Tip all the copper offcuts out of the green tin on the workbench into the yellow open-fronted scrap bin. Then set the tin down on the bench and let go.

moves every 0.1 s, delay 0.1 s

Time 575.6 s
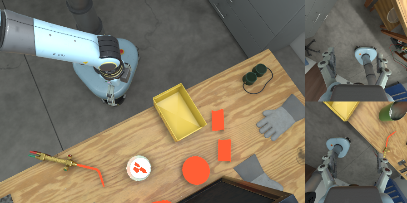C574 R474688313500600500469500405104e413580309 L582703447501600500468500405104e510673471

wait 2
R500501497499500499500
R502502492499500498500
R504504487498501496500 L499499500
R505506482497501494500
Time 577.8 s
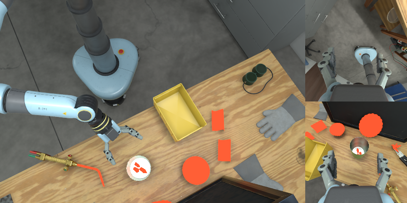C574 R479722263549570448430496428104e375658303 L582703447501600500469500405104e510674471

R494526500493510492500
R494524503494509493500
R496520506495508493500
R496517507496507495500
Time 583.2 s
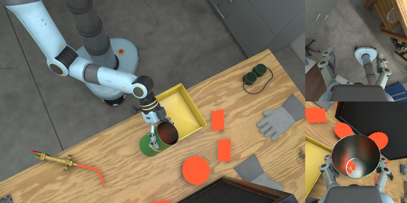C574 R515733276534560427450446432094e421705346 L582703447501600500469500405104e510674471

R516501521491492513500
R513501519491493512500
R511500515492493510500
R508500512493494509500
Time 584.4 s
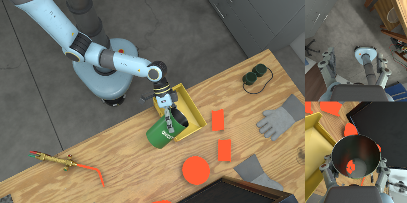C574 R524734288530554421480423439094e431707360 L582703447501600500468500405104e510674471

R508501511491494510500
R508501511489492512500
R507502510487491513500
R506502509487491513500
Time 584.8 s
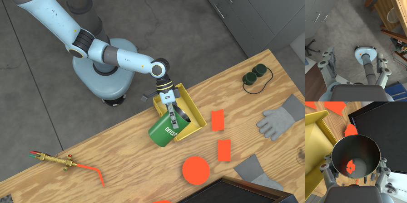C574 R527734291529549418495415447094e434707364 L582703447501600500469500405104e510674471

R505501508486491512500
R504501507486491511500
R503501504486491511500
R502499502486491511500
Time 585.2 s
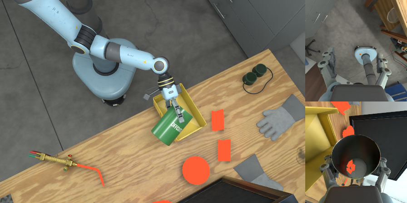C574 R529735294531540414514408463094e435707368 L582703447501600500468500405104e510674471

R501498501485491510500
R500498501485491509500
R500498501485492509500
R500498501486493508500
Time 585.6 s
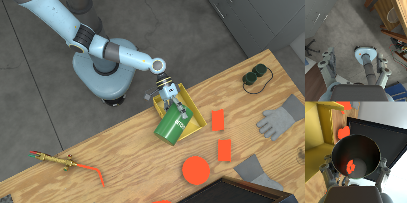C574 R530735295538526411533406487094e433708370 L582703447501600500468500405104e510674471

R500499500487493507500
R500498500488493506500
R500498500489494505500
R500498500488494505500
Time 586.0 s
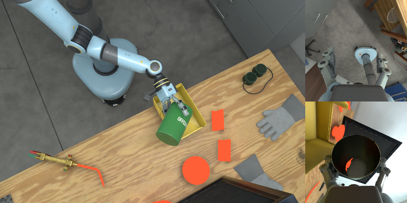C574 R530735295545514412543410508094e430709369 L582703447501600500469500405104e510674471

R500498500488494505500
R499498500488494505500
R500498501488494504500
R500498501488494504500
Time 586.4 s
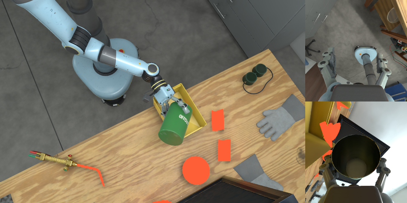C574 R530734295552503414548416526094e428709368 L582703447501600500469500405104e510674471

R500498501490495503500
R500498500492496502500
hold
R500499500498499501500
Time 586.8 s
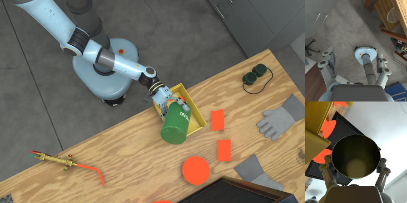C574 R531734295558494419549423541094e427710367 L582703447501600500469500405104e510674471

hold
R499499500500500500500
hold
hold
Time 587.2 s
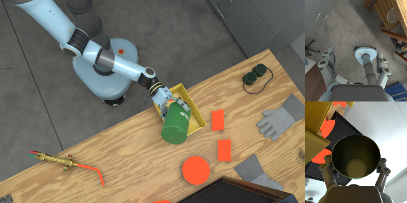C574 R531734295559493419550424543094e427710367 L582703447501600500469500405104e510674471

R500499500503502499500
R499499500508504497500
R499499500512506496500
R499500500514508495500
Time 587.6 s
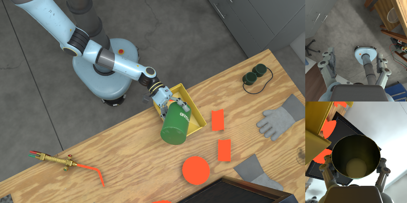C574 R531734295556496417549421537094e427709367 L582703447501600500469500405104e510674471

R499500500515509494500
R499500500516509493500
R499500500516508492500
R498500500515508492500
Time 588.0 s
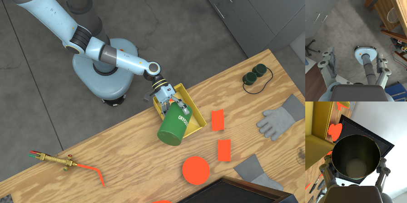C574 R530734295547510412545412514094e430709369 L582703447501600500469500405104e510674471

R498500501515508492500
R499500501515509492500
R499500501514509491500
R499501500514508491500
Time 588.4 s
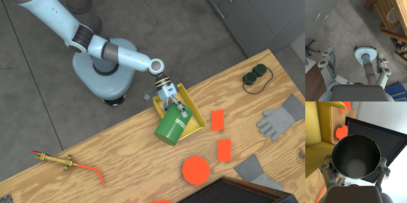C574 R530735295539525411534406489094e432708370 L582703447501600500468500405104e510674471

R498500499514508490500
R497498498514509489500
R496498497513509489500
R495498495513508489500
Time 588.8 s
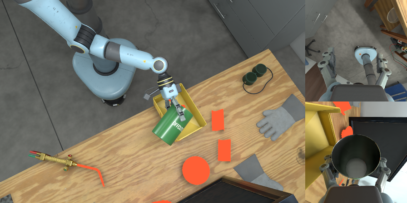C574 R529735295533537413517407467094e435707369 L582703447501600500469500405104e510674471

R494497493513508489500
R492496491512508488500
R491496490512509488500
R490497488512509488500
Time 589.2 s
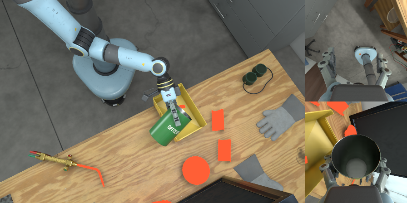C574 R527735292530548418497414449094e434707365 L582703447501600500469500405104e510674471

R489496487511509487500
R487496484510508487500
R486496482510508487500
R485497480510508486500
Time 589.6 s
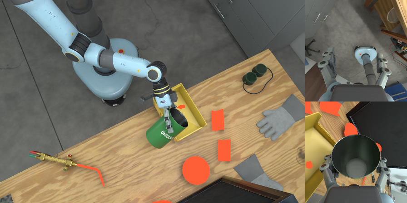C574 R523734287530555422475426438094e430707358 L582703447501600500469500405104e510674471

R483497478510509486500
R481498477509509486500
R480499475509509485500
R479500473508508485500
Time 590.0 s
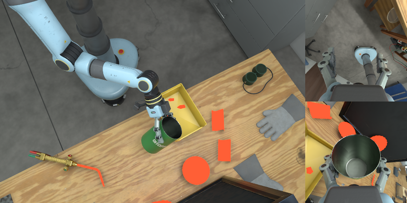C574 R517733280532559426457440433094e423706348 L582703447501600500469500405104e510674471

R478501471508508485500
R478502470508508485500
R477505470507509484500
R477507470506509484500
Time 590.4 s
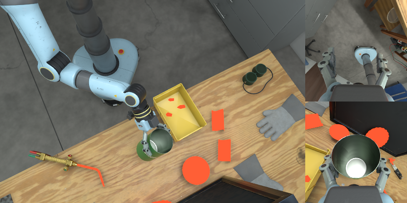C574 R508734267538560430436463433094e412702337 L582703447501600500468500405104e510674471

R476510470506509484500
R477512470506508484500
R477520470505508485500
R478526472503507487500
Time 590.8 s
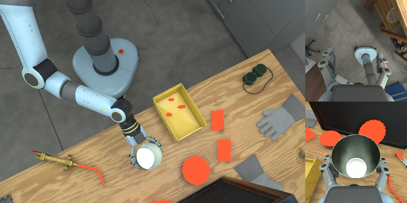C574 R498738255543557430422485440094e402698329 L582703447501600500469500405104e510674471

R482530479502505491500
R488528488501503495500
R495522495
R498515499500500499500
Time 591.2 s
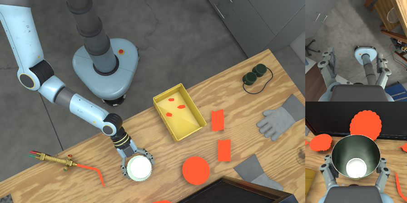C574 R491750246546553429416499445093e401697328 L582703447501600500469500405104e510674471

R500508501
R499503501500500500500
hold
hold
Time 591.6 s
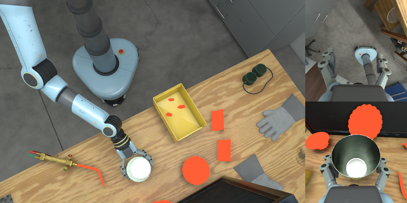C574 R491754245546552428416499445094e402698329 L582703447501600500469500405104e510674471

R500501500501500500510
hold
R500500500
hold
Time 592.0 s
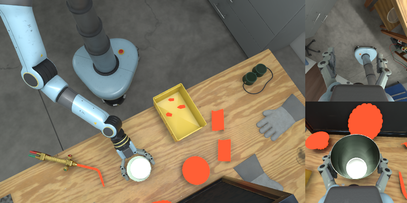C574 R491754245546553429416500445101e403698329 L582703447501600500468500405104e510674471

R499498502
R495494507
R490487514
R485480522
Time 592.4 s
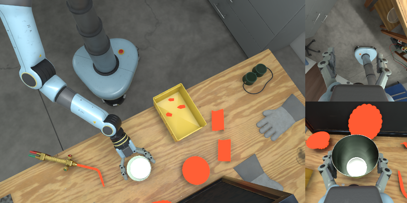C574 R490753247546553429416500445104e401698329 L582704447501600500468500405104e510674471

R482474527
R481469530
R481466529
R483467526
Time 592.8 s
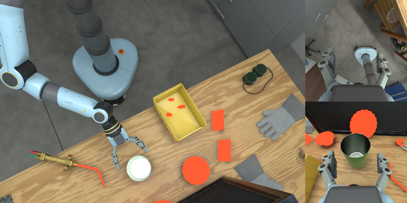C574 R483742258546553429416500445104e386695328 L582703447501600500469500405104e510673471

R485470522
R489475517
R492480512
R496489506
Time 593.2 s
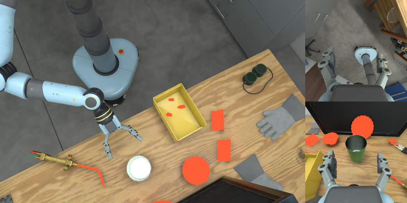C574 R477731267547553429416500445104e374686323 L582703447501600500469500405104e510673471

R499495502
hold
hold
hold
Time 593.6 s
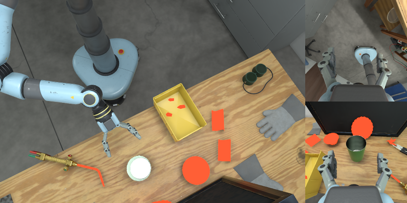C574 R476729268546553429416500445104e373683321 L582703447501600500468500405104e510674471

hold
hold
hold
hold
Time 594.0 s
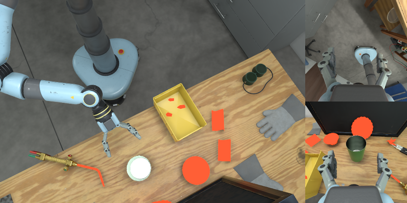C574 R476729268546553429416500445104e373683321 L582703447501600500468500405104e510674471

hold
hold
hold
hold
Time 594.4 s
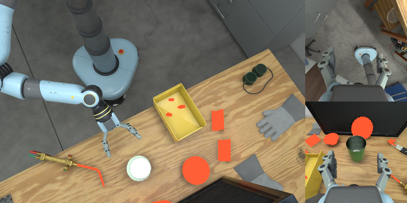C574 R476729268546553429416500445104e373683321 L582703447501600500468500405104e510674471

done
